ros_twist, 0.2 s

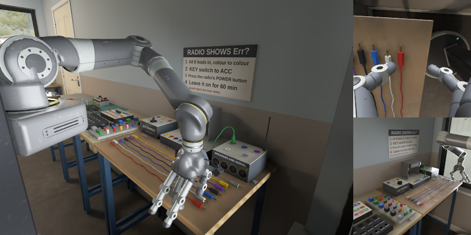R 228 -384 901, 0 0 -100, -89 45 0, 65, tips 0 -45 170, 30 123 158, 0 43 172, -30 125 157. Base. Camera -263 -508 1323, 90 32 -29, 34 -94 1

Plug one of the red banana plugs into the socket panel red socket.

twist: {linear: {x: -0.007, y: 0.004, z: -0.077}, angular: {x: 0.00, y: 0.00, z: 0.00}}
gripper: {position: 0.064}
thumb: {thumb_x: 0.000, thumb_y: 0.000, thumb_z: 0.000}
index: {index_x: 0.000, index_y: 0.000, index_z: 0.000}
middle: {middle_x: 0.000, middle_y: 0.000, middle_z: 0.000}
ring: {ring_x: 0.000, ring_y: 0.000, ring_z: 0.000}
cmd_vel: {linear: {x: 0.000, y: 0.000}, angular: {z: 0.00}}
